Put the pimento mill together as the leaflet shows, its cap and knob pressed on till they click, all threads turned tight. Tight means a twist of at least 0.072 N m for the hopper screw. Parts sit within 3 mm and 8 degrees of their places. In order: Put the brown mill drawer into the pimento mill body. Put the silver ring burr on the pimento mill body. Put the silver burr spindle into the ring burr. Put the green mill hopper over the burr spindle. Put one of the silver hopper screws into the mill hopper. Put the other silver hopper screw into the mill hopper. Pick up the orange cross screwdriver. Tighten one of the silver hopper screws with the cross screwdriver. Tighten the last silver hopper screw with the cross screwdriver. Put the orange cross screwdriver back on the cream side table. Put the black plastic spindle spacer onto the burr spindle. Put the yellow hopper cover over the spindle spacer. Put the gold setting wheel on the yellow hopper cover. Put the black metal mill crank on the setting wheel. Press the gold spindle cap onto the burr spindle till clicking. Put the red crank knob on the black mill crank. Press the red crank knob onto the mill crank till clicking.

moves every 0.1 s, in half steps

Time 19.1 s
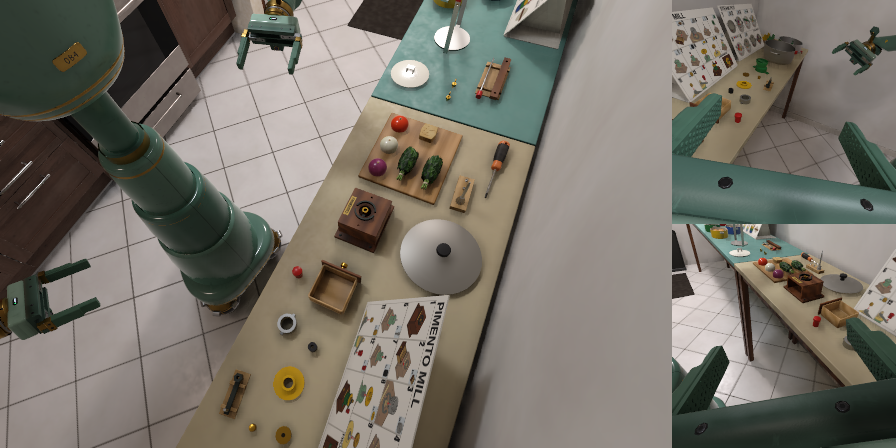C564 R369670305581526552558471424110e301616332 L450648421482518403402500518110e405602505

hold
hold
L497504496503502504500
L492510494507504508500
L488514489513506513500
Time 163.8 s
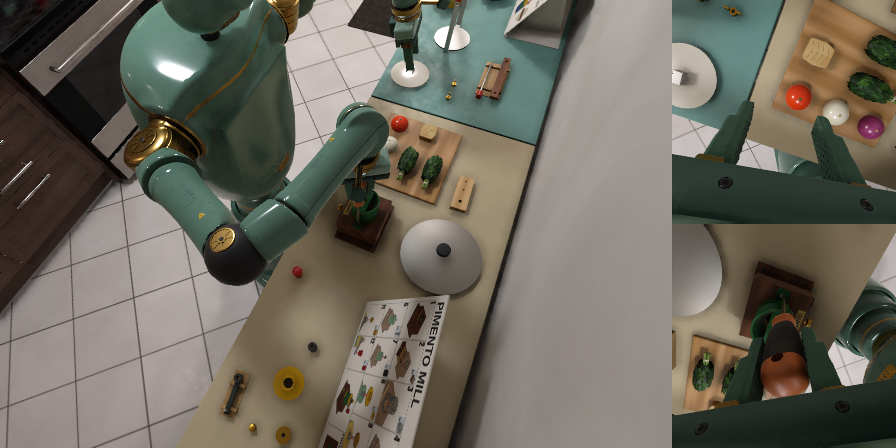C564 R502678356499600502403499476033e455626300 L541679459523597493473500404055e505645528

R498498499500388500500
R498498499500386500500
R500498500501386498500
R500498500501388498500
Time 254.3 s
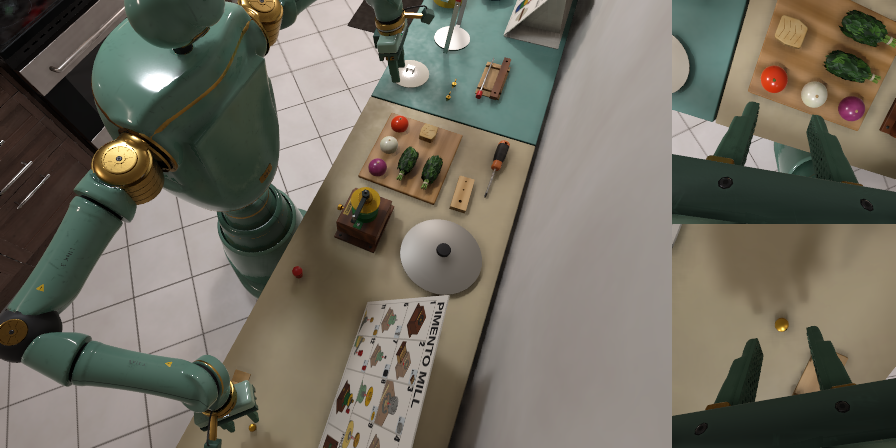C564 R438724240512594468406500466042e366646276 L531679448523597492469500405046e496647518

R502508496
hold
hold
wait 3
R501498503
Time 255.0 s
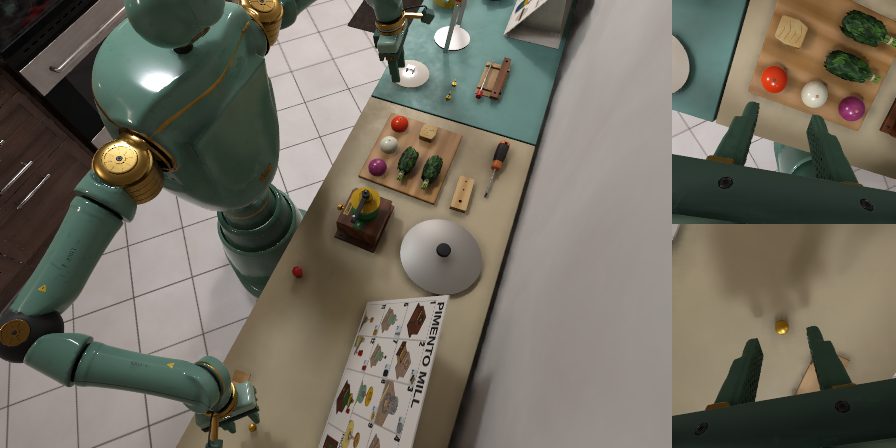C564 R438724240512594467406500465042e366647276 L531679448523597492469500405046e496647517

hold
hold
R500500500
hold
R502508496
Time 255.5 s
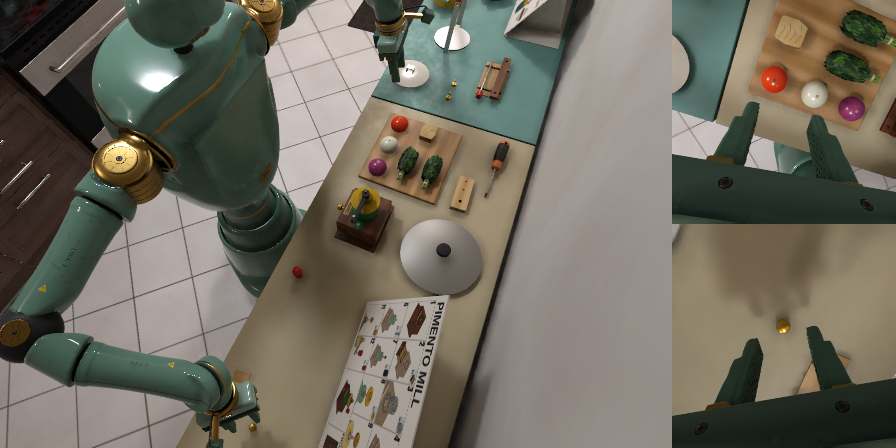C564 R438724240512594467406500465042e366647276 L531679448523597492469500405046e496647517

R505522491
R506534488
R506536488
R505532489
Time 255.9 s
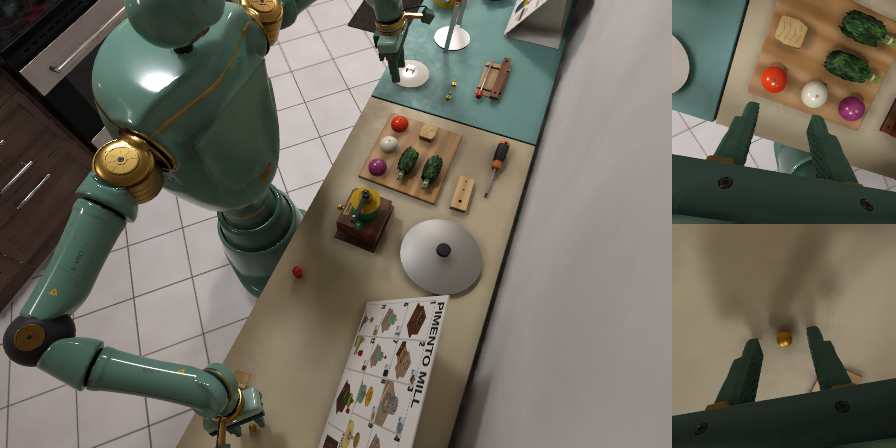C564 R440732238512594468406500465042e370649275 L531679448523597492469500405046e496647517

R502524492
R500516496
hold
hold
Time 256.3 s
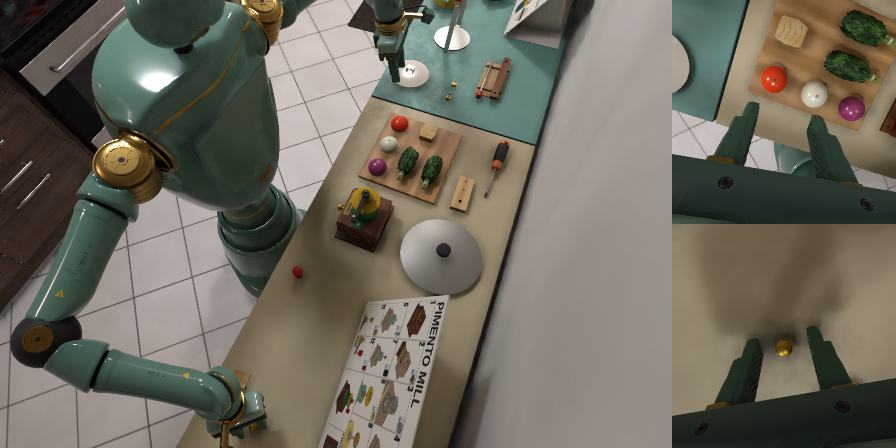C564 R440735237512594468406500465042e372650275 L531679448523597492469500405046e496647517

hold
R500498500500500500460
R500498500500500500460
R500498500500500500476
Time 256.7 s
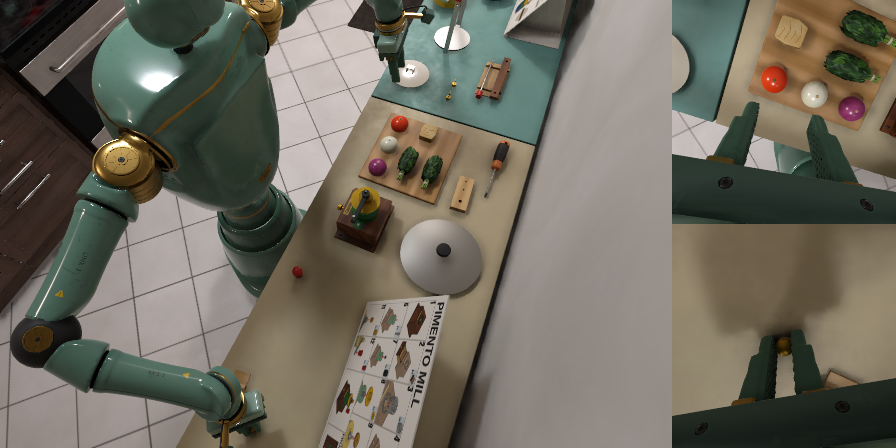C564 R440735237512594468406500465015e372650275 L531679448523597492469500405046e496647517

hold
R501490503
R503472508500498500500
R511454526502492501500
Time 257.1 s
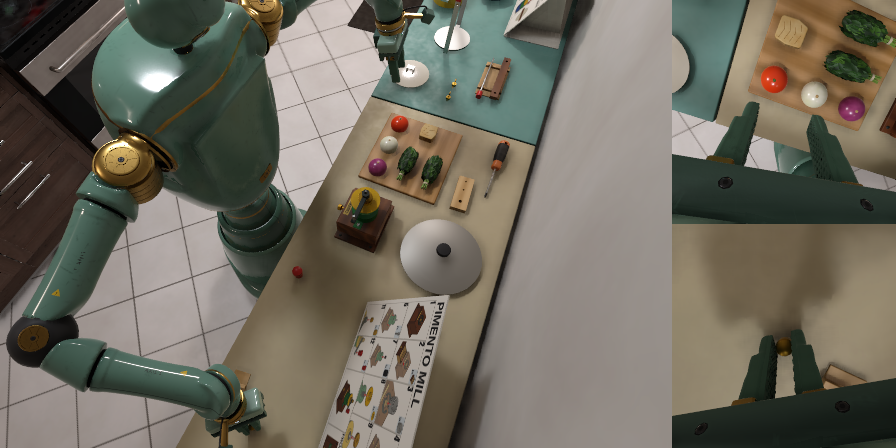C564 R441731238512594468407500464015e371649275 L531679448523597492469500405046e496647517

R526442551504486502500
R538440575503480504500
R547442593504474504500
R551448602505470503500
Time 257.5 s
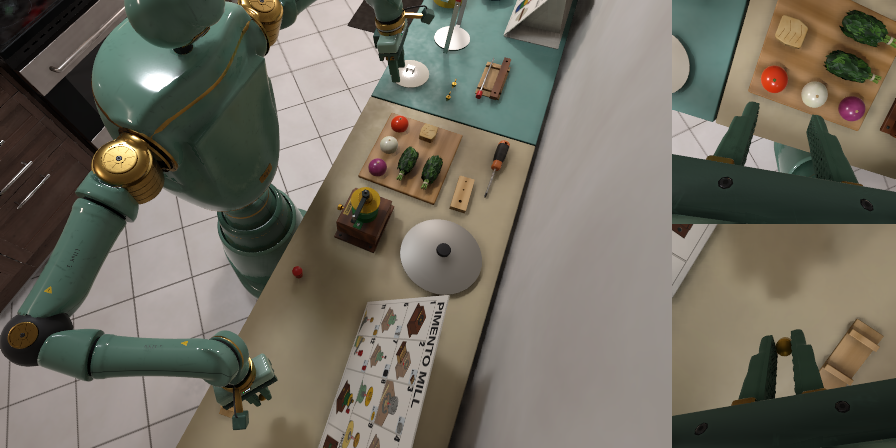C564 R449718255515595472414499449015e371647275 L531679448523597492469500405046e496647517

R554452606505468503500e530490490
R555454609505468503500e546488490
R555454609504468502500
R555458609504468502500
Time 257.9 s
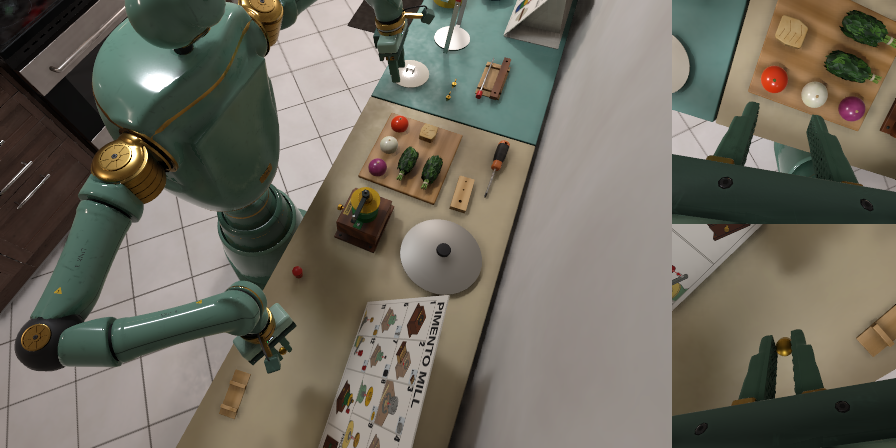C564 R461708278520596478428499430015e379645273 L531679448523597492469500405046e496648517

R554460610504468502500
R554462610504468502500
R556462611503468499500
R556462611503468499500e595480508
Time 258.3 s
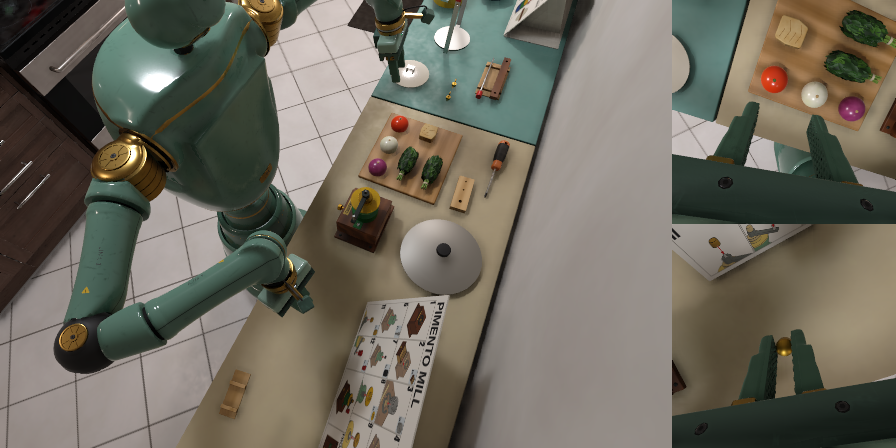C564 R473700302524596485447500415015e396643272 L531679448523597492469500405046e496648517

R554464610503468499500e597478513
R554466610501468498500e599478521
R556466611501468498500
R556466611502468496500
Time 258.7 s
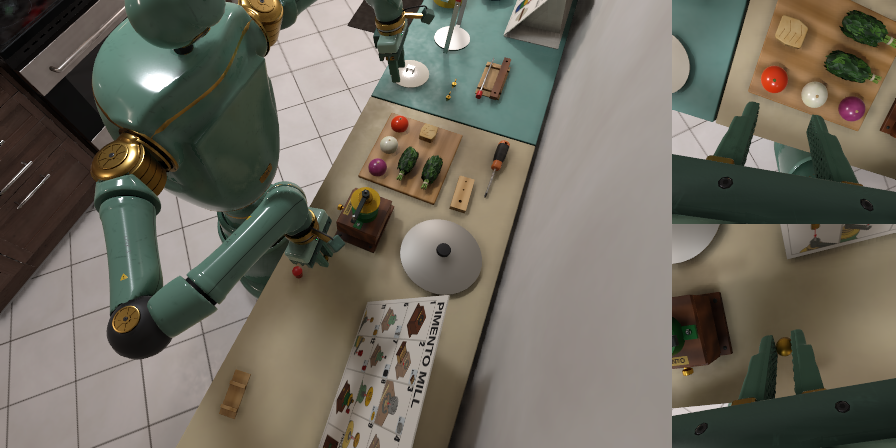C564 R485692326527596491468500405015e418638277 L531679448523597492469500405046e496648517

R556468611502466496500
R556470611500466496500
R556470611501468494500
R556476611501468494500
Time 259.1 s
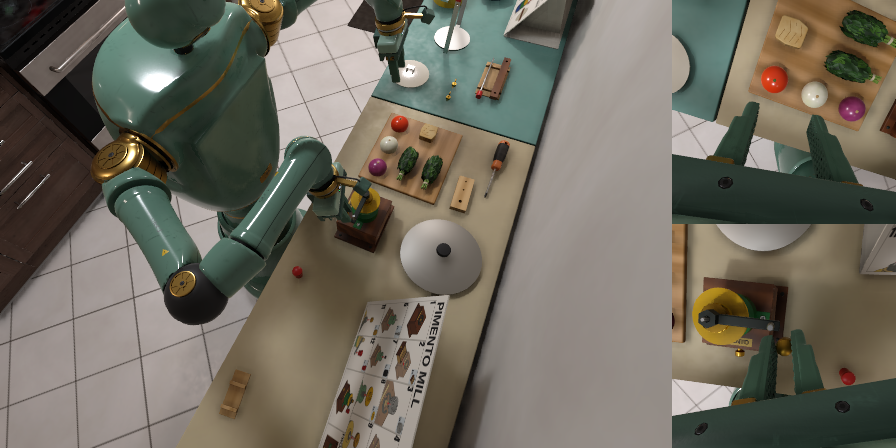C564 R497686350531595498492500400015e438635288 L531679448523597492469500405046e496648517

R555480609501468494500
R544496590501474494500
R527518554500484496500
R512524524
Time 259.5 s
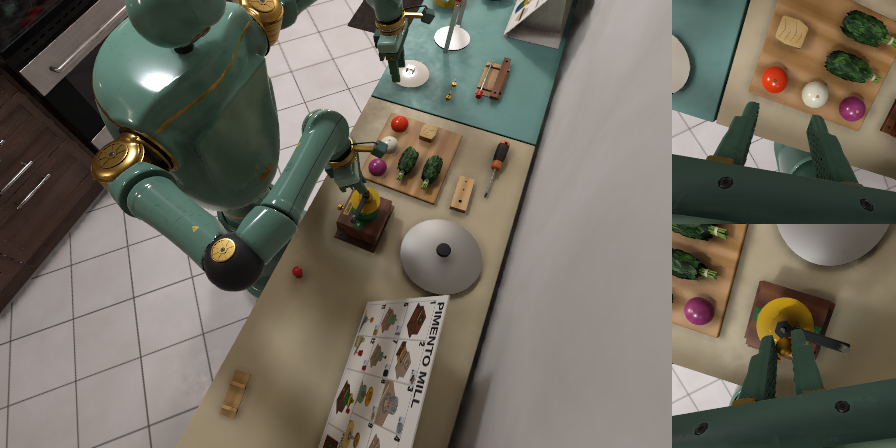C564 R505687366534594502509499400015e451635300 L531679448523597492469500405046e496648517

R504514504501498498500
hold
hold
hold
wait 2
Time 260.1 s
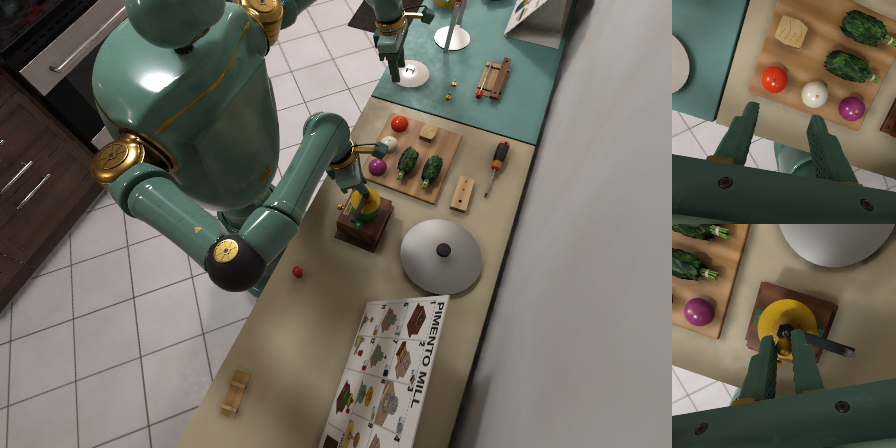C564 R505688366534594503509500400015e452636301 L531679448523597492469500405046e496648517

R496498498
hold
hold
R499500502
hold
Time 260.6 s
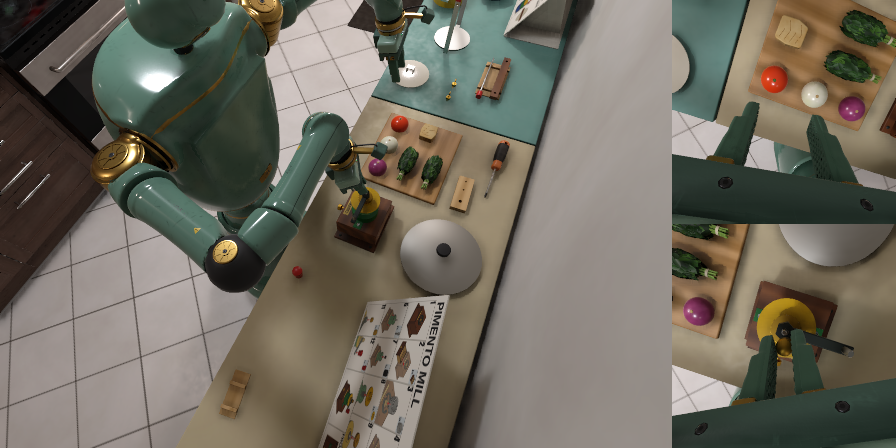C564 R505688366534594503509500400015e452636301 L531679448523597492469500405046e496648517

R500500500
R509504500
R518510500
R513512502
